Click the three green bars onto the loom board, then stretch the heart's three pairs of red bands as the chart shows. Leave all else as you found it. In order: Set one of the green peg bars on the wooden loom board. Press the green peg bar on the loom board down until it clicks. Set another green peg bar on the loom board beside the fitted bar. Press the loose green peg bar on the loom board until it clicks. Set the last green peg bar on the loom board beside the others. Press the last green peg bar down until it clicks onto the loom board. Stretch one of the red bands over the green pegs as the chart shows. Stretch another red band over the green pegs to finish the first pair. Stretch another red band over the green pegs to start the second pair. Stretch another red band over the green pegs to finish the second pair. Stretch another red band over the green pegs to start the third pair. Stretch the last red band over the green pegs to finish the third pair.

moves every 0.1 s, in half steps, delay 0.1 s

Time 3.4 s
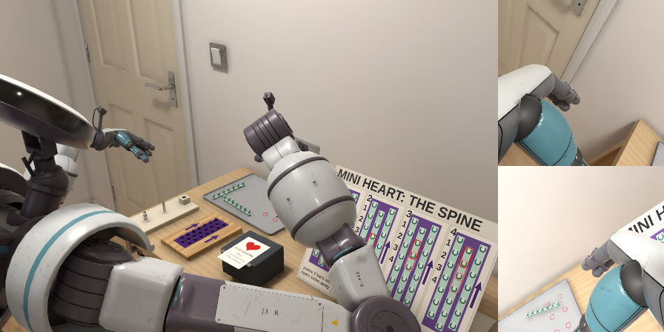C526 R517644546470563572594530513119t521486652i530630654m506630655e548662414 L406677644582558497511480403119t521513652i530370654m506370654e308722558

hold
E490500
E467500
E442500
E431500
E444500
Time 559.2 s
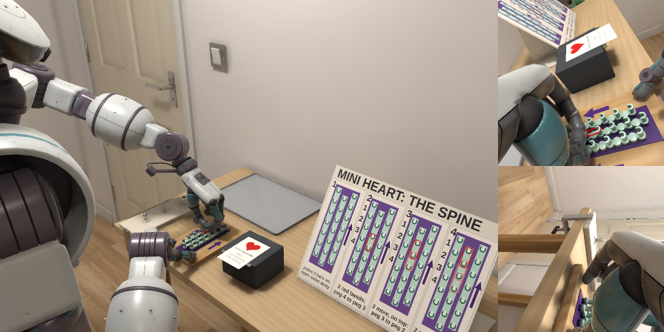C526 R443702539551562560428493569043t513515651i521603653m508555593e438707385 L462699560502600493415505552000t524451633i528437635m509444579e340602604

L495502513499490502500
L498502512499482502500e492490499
L499502510500476500500e490488499
L499502508500476500500
L501502509500476500500
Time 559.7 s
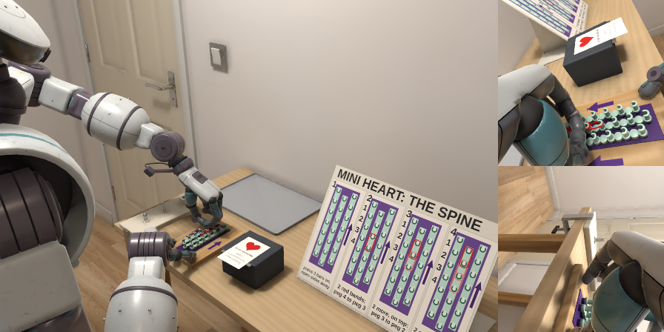C526 R443702538551562560428493569043t513515652i522603653m508555593e437707385 L461699562502600493409505542000t524451633i528437635m509444579e337600604

L502502507500476500500
L501502504500476500500
Ri505496501 L501504504500474500500
Rt511499500 L501502504500470500500
L501502504502468501500
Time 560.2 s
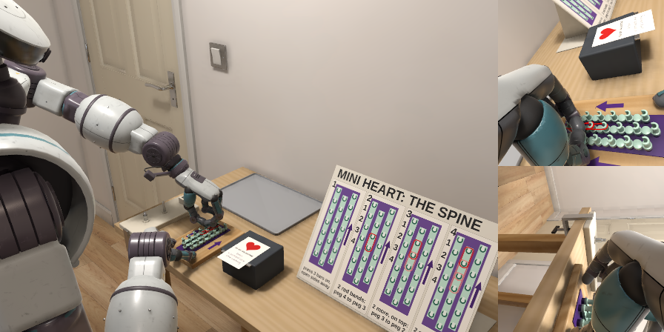C526 R443702538551562560428493569043t513516652i522603653m508555593e437707385 L461699563503600493402505519000t524451633i528437635m509444579e334601603

Ri505496500 L501502504502468501500
L501502504500466500500
L501502504500464500500
L501502504502464501500
L501502504502464501500
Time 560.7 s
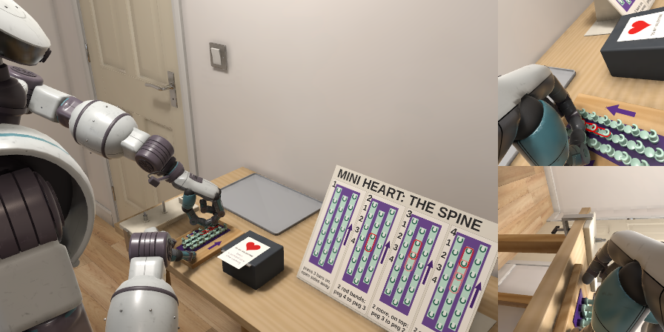C526 R443702539551562560428493569043t513515651i521603653m508555593e438707385 L461699564505600494401504488000t524451633i528437635m509444579e331606602

L501502504502462501500
L499502502502462501500
Rt512500502 L499504502502462501500e518516502
L502502501502464501500
L502502501502466501500
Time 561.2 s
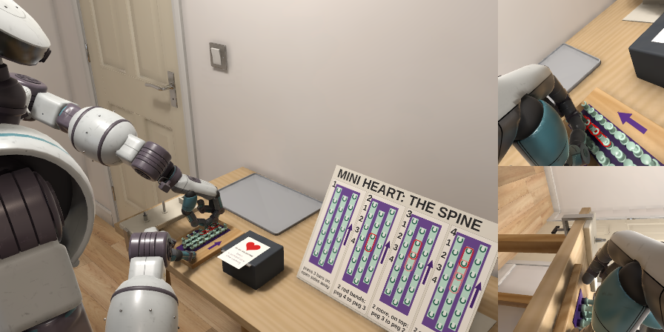C526 R443702539551562560428493569043t513515651i522603653m508555593e438707385 L461699564506600497411504454000t524451633i528437635m509444579e334611602

Rt512500501i505495501 L499504502502468501500
L499502502502468501500
L501502503502470501500
L502504501501482503500
Ri504495501 L502502501499494502500
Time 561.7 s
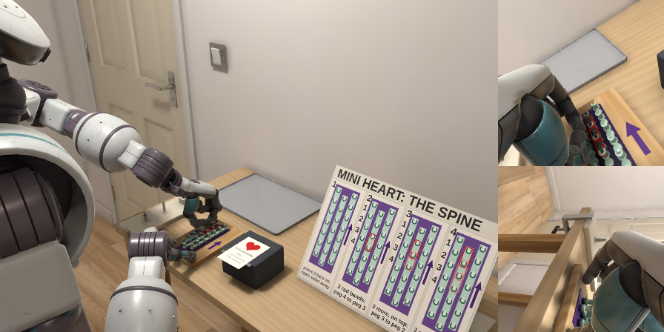C526 R443702539551562560428493569043t513515651i522603653m508555593e438707385 L461699564508600500429505429000t524451633i528437635m509444579e340616602

L501502503500500500500
hold
hold
L501502503499484502500e520504503
L501504503499466502500
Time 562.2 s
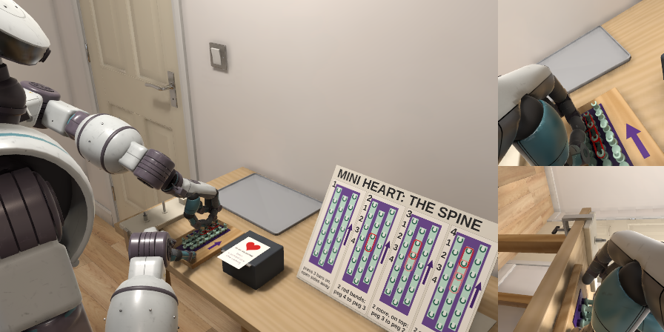C526 R443702539551562560427493568043t513515651i521603653m508555593e438707385 L461699564507600500431505428000t524451633i528437635m509444579e341617602

Ri505496501 L502504501499460502500
L502504501499462504500
L502504501499462504500e547520497
L502504501499460502500
Ri505496500 L502504501501460503500
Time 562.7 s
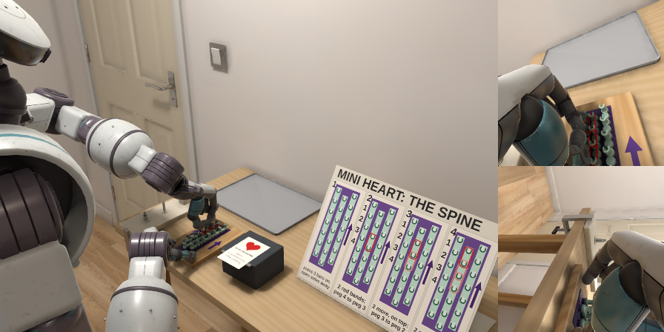C526 R443702538551562560427493568043t513515651i521603654m508555593e438707385 L461699564506600501459503409000t524451633i528437635m509444579e352622602

L502504501501464503500
L502502501502478501500t502487492i502510492m500500502
Lt501497497i500499497m500501506
Lt501505500i499491500m500501512
Lt500506500i497490501m500500509
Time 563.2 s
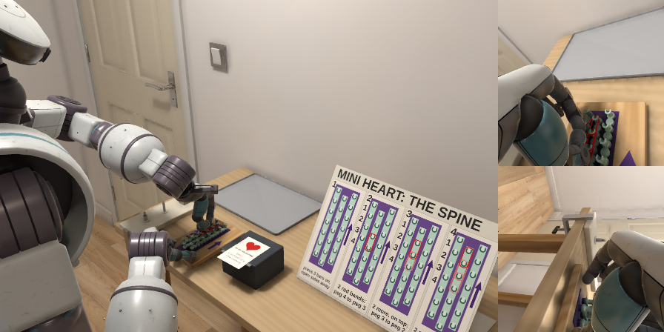C526 R443702539551562560428493569043t513515651i521603653m508555593e438707385 L461699564506600503484504401000t524450633i529436634m509445581e360627600

Lt501507501i498490502m500500507
Lt500503500
Li499496501
Lm500500501
hold
Li500499501
Rt512499501
L501504504i500500501
hold
Li499500500
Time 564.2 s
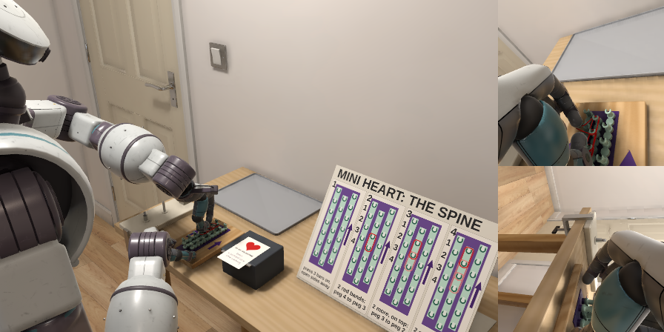C526 R443702539551562560428493569043t513515651i521603653m508555593e438707385 L461699564506600503483504401001t524457633i527426636m509445592e360627600

Li499500500
Ri506495501 L503502499499506502500
L503500497500512500500i500500501
L502500494498522499500e484484505
L500502494498528499500t500499501i500502500
L499500496501534498500t500496501i501505500
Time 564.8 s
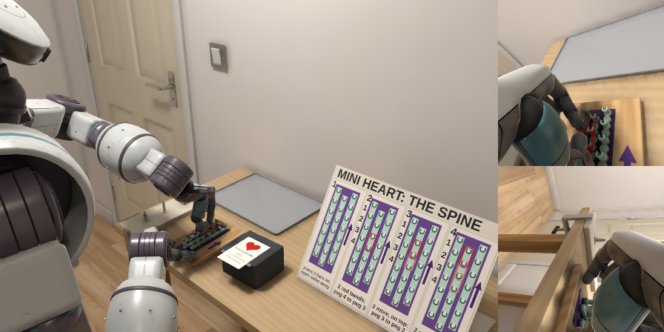C526 R443702539551562560428493569043t513515651i521603653m508555593e438707385 L461699562506600502474504403001t524457633i527426636m509445592e358626601

L499502496503536499500i501506499
L499502497501536498500t500495500i501506500e463476504
L500502500499536497500t500496499i501506499
L500500500499538497500t500496500i501505499
L502500501499538497500t500496500i501506498
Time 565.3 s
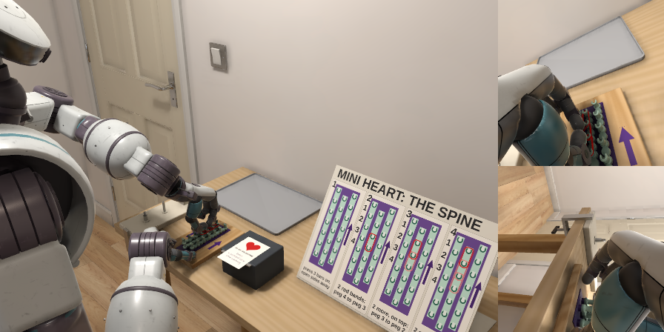C526 R443702539551562560428493569043t513515651i522603653m508555593e438707385 L461699561507600502444505417000t524452633i528433636m509445592e349620602

Rt512500501 L502500501499536497500t500496500
L502502501498536499500t500495499e463472502
L502502501498538499500t500494499
L504500501498540499500t501495497i501505497
L504502501496540499500t502489494i502511493m500500497
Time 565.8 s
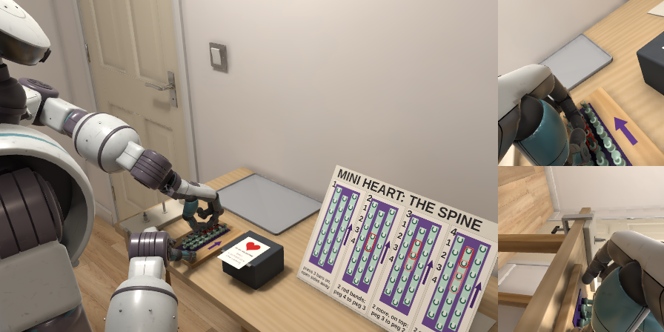C526 R443702539551562560428493569043t513515651i522603653m508555593e438707385 L461699560507600500419505441000t524449635i528434637m509445592e339614603

Ri505495501 L504502501497540497500t503484489i503517488m500501496
L503502499499540497500t503483489i503519487
Ri505496501 L503500497498540499500m500500496e487476502
L505500498498540499500m500500496
L505500498496540499500m500500496
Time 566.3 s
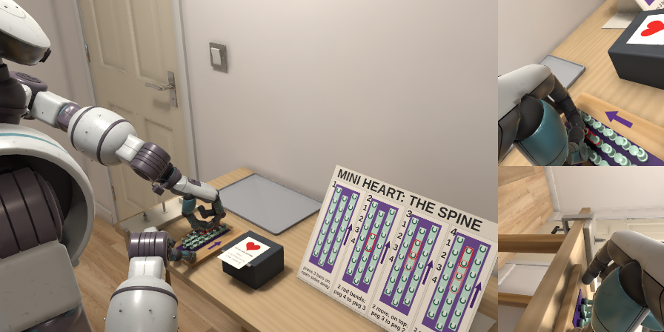C526 R443702539551562560428493569043t513515651i522603653m508555593e438707385 L462699560506600497403505475000t523447633i528434636m509446588e333609602

L506500496496538499500m500500496
L506500494498538499500m500500496
L504500493498540499500m500500496e519472507
L505500491498540499500m500499497
Rt512501501 L505500491498536499500m500499498
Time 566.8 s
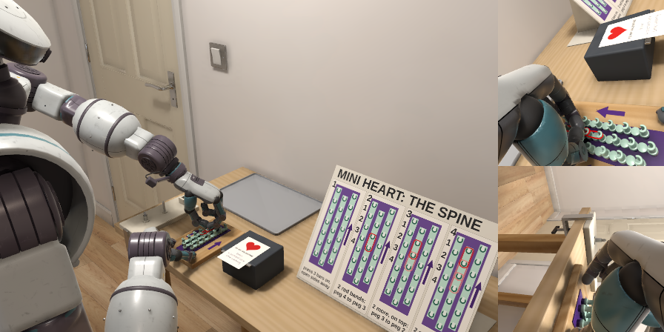C526 R443702539551562560428493569043t513515651i522603653m508555593e437707385 L462699561505600495401505511000t523447633i528434636m509446581e334603604

L503500491498532499500m500499498
Ri505497500 L504500499500530500500m500499499
L505504504499528502500t504487493i503515491m500499499
Rt511500501 L506504502497528501500t503491495i502512493m500499499
L504502501498528499500e520498503
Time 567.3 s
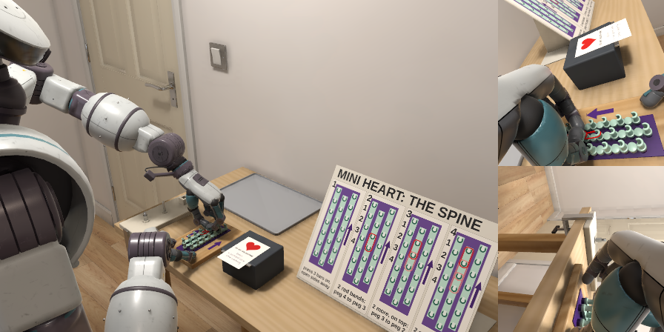C526 R443702538551562560428493569043t513515651i521604653m508555593e437707385 L463699559503600494409505541000t523447633i528434636m509444579e340599605

L504500501500518500500
Ri504496501 Lt502489493i495510493
Lt503487493i495510493m500501501
Lt501501500i493498500m500501504
L501504503m500502508
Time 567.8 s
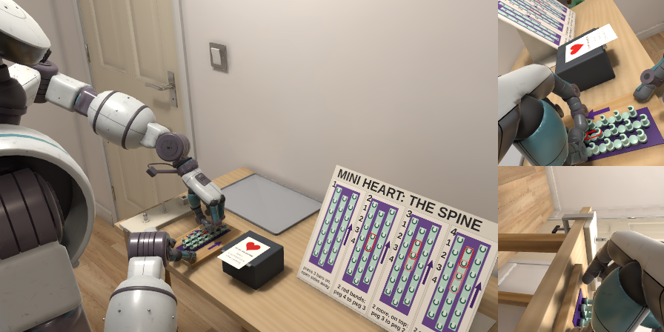C526 R443702538551562560428493569043t513515651i521603653m508555593e437707385 L463699559502600493415505553000t522447633i531436635m509444578e343598605

Lt504495497i500506496m500501509
L501500504500498500500m500500503
L500494506498494499500t503499498i501501497m500500503
Ri505496500 L498490512498490499500t502506500i500494499m500500503
L497488527500486500500t502509501i499491500m500500507
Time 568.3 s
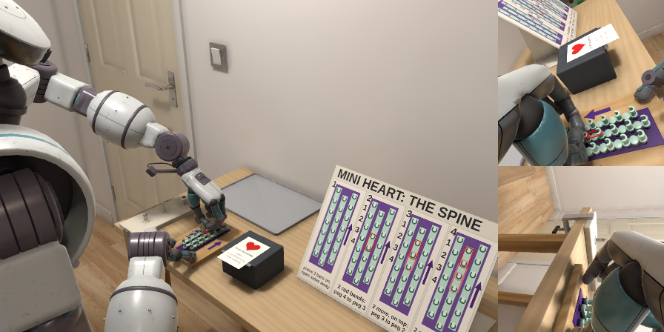C526 R443702538551562560428493569043t513515651i521603653m508555593e437707385 L463698559502600493414505551000t522449632i528435635m509445586e342598605

L500488536499484502500
Ri505495501 L505492540499486502500
L509498535500492500500t500501500
Li500501500
Li500501500
